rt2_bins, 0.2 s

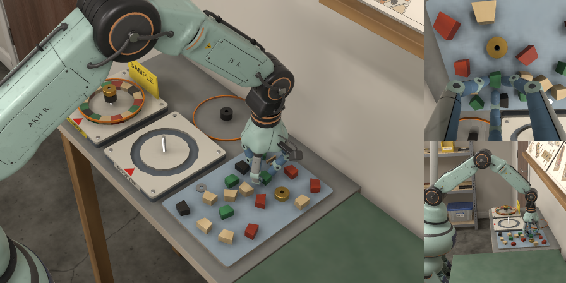R 554 -84 28, 0 0 -100, -88 48 0, 25, tips 0 -21 146, 18 10 146, -17 10 146. Base. Camera -82 -757 1002, 43 58 -69, 80 -60 -1

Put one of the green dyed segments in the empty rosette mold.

0 128 128 128 128 128 128 219 128 129 128 127 128 128 129 127 128 128 128 128
